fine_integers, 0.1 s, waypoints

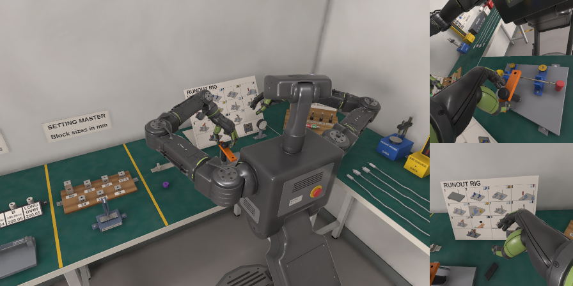R 501 -230 203, 17 62 -76, 96 -26 0, 45, tips 15 17 124, 24 76 126, 6 76 126, -10 40 66, -21 39 60. L 411 -6 130, 0 1 -100, 70 72 0, 39, tips 15 -20 124, 24 -74 125, 6 -74 125, -10 -41 59, -22 -41 53. Base. Camera -506 581 882, 71 -42 -57, -49 -87 2
50059,-23015,20324,-20789,-15861,-7614,4456,1521,1673,12432,2378,7626,12568,606,7632,12560,-964,4002,6590,-2107,3870,5991,41085,-554,12985,-11803,-29035,-75,3861,1538,-2008,12433,2384,-7355,12537,638,-7381,12520,-990,-4146,5928,-2204,-4059,5294,0,0,0

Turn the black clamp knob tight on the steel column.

50058,-23157,20273,-20703,-16027,-7556,4493,1529,1660,12431,2380,7611,12568,601,7681,12519,-969,3997,6577,-2084,3864,5997,41014,-601,13004,-3080,-31245,-55,3956,1555,-2025,12436,2388,-7331,12529,636,-7366,12541,-992,-3937,6414,-2097,-3915,5617,-5,37,0
